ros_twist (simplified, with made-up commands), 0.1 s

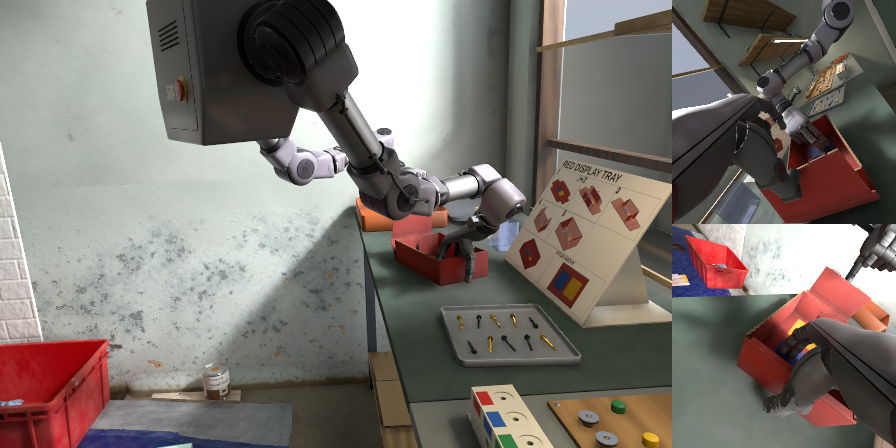R 520 -36 17, -14 2 -99, -1 100 2, 69, tips 15 4 124, 24 89 125, 5 88 124, -11 40 66, -27 38 59. L 560 147 146, -3 -53 -85, 5 85 -53, 39, tips 15 -9 116, 24 -82 116, 5 -44 75, -11 -40 66, -27 -38 60. Base. Camera -312 -893 450, 49 84 -25, 85 -52 -5

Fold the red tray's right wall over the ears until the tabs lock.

right_twist: {linear: {x: 0.000, y: 0.000, z: 0.000}, angular: {x: 0.00, y: 0.00, z: 0.00}}
right_gripper: {position: 0.077}
right_thumb: {thumb_x: 0.000, thumb_y: 0.000, thumb_z: 0.000}
right_index: {index_x: 0.000, index_y: 0.000, index_z: 0.000}
right_middle: {middle_x: 0.000, middle_y: 0.000, middle_z: 0.000}
right_ring: {ring_x: 0.000, ring_y: 0.000, ring_z: 0.000}
right_little: {little_x: 0.000, little_y: 0.000, little_z: 0.000}
left_twist: {linear: {x: -0.003, y: 0.216, z: -0.053}, angular: {x: 0.00, y: 0.00, z: 0.13}}
left_gripper: {position: 0.045}
left_thumb: {thumb_x: 0.001, thumb_y: 0.012, thumb_z: 0.013}
left_index: {index_x: 0.001, index_y: -0.011, index_z: 0.015}
left_middle: {middle_x: 0.000, middle_y: 0.000, middle_z: 0.000}
left_ring: {ring_x: 0.000, ring_y: 0.000, ring_z: 0.000}
left_little: {little_x: 0.000, little_y: 0.000, little_z: 0.000}
cmd_vel: {linear: {x: 0.000, y: 0.000}, angular: {z: 0.00}}
